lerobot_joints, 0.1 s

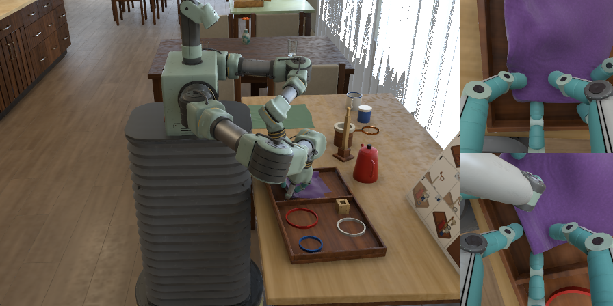R joints 91 63 -109 127 -100 71 -94, 335 -212 43, -16 38 -91, 63 -67 -40, 33, tips 0 -27 148, 22 12 147, -18 11 146. L joints 90 -8 -103 113 -138 98 43, 334 -127 43, 22 -6 -97, 61 -77 18, 32, tips 0 25 148, 18 -11 146, -22 -12 146. Torso joints 316. Base. Camera 122 -1516 883, 1 88 -47, 100 -2 -2
{"right_j1.pos": 91.1, "right_j2.pos": 63.4, "right_j3.pos": -108.6, "right_j4.pos": 127.1, "right_j5.pos": -99.5, "right_j6.pos": 71.0, "right_j7.pos": -93.8, "right_grip.pos": 23, "right_thumb_x.pos": 0.0, "right_thumb_y.pos": -26.6, "right_thumb_z.pos": 148.4, "right_index_x.pos": 22.3, "right_index_y.pos": 12.4, "right_index_z.pos": 146.5, "right_middle_x.pos": -18.2, "right_middle_y.pos": 10.6, "right_middle_z.pos": 146.4, "left_j1.pos": 90.3, "left_j2.pos": -8.2, "left_j3.pos": -102.8, "left_j4.pos": 113.4, "left_j5.pos": -137.9, "left_j6.pos": 98.4, "left_j7.pos": 43.4, "left_grip.pos": 22, "left_thumb_x.pos": 0.0, "left_thumb_y.pos": 24.8, "left_thumb_z.pos": 148.1, "left_index_x.pos": 18.3, "left_index_y.pos": -10.7, "left_index_z.pos": 146.1, "left_middle_x.pos": -22.5, "left_middle_y.pos": -12.5, "left_middle_z.pos": 146.0, "t1.pos": 315.8, "forward.pos": 0.0, "left.pos": 0.0, "turn_left.pos": 0.0}

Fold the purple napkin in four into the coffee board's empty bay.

{"right_j1.pos": 90.3, "right_j2.pos": 62.3, "right_j3.pos": -109.2, "right_j4.pos": 125.1, "right_j5.pos": -95.6, "right_j6.pos": 73.9, "right_j7.pos": -96.1, "right_grip.pos": 46, "right_thumb_x.pos": 0.0, "right_thumb_y.pos": -40.4, "right_thumb_z.pos": 146.3, "right_index_x.pos": 36.0, "right_index_y.pos": 20.9, "right_index_z.pos": 146.4, "right_middle_x.pos": -35.9, "right_middle_y.pos": 20.9, "right_middle_z.pos": 146.3, "left_j1.pos": 88.0, "left_j2.pos": -7.0, "left_j3.pos": -100.6, "left_j4.pos": 112.1, "left_j5.pos": -133.1, "left_j6.pos": 97.4, "left_j7.pos": 40.7, "left_grip.pos": 46, "left_thumb_x.pos": 0.0, "left_thumb_y.pos": 39.4, "left_thumb_z.pos": 146.3, "left_index_x.pos": 35.9, "left_index_y.pos": -20.5, "left_index_z.pos": 146.0, "left_middle_x.pos": -35.8, "left_middle_y.pos": -20.9, "left_middle_z.pos": 146.3, "t1.pos": 315.8, "forward.pos": 0.0, "left.pos": -0.1, "turn_left.pos": 0.0}
